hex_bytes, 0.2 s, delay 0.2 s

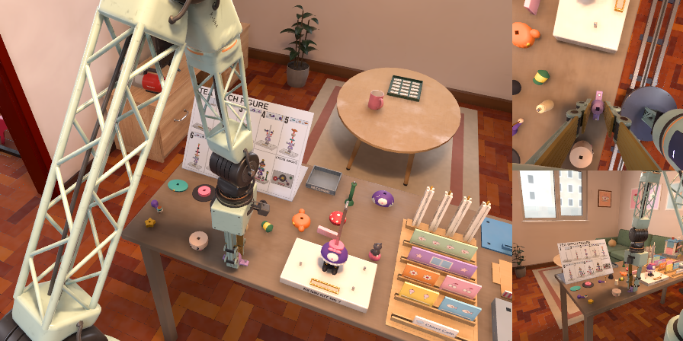R -32 920 681, 0 100 0, -29 0 -96, 32. Camera 956, 2 66 75, 100 -3 0

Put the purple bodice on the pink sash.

8AC7E264A7FC801817D98
